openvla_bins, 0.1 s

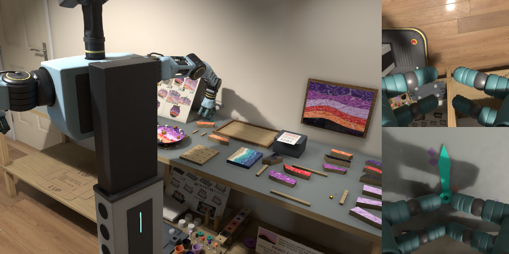R 82 -44 1841, -18 87 46, -56 29 -77, 9, tips 19 -12 109, 19 13 109, -19 7 109, -19 -8 109. L -725 34 1229, -4 93 37, -72 -29 64, 14, tips 19 15 109, 19 -15 109, -19 -15 109, -19 15 109. Base. Camera 649, 4 -93 -38

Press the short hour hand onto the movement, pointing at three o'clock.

128 128 128 128 128 128 12 128 130 127 128 126 126 128 126 127 128 128 127 128 128 128 128 128 128 32 128 128 128 128 128 128 128 128 128 128 128 128 128 128 128
